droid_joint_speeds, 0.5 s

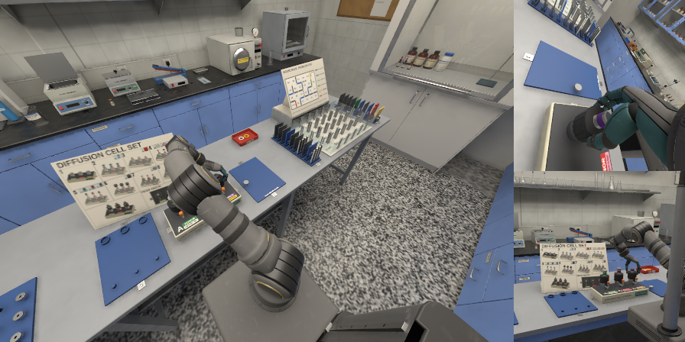R joints -26 48 -35 73 -5 87 125, 500 -56 123, 0 0 -100, -62 -78 0, 44, tips 2 11 103, 22 66 106, 4 69 106. Torso joints 575. Base. Camera 4 109 697, 54 -42 -73, -61 -79 0

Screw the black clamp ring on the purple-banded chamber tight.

[0.00, 0.00, 0.00, -0.01, 0.00, 0.00, 0.01, 0.63, 0.012, 0.002, -0.003, -0.002, -0.002, -0.001, 0.000, 0.000, 0.000, 0.000, 0.000, 0.000, 0.000]
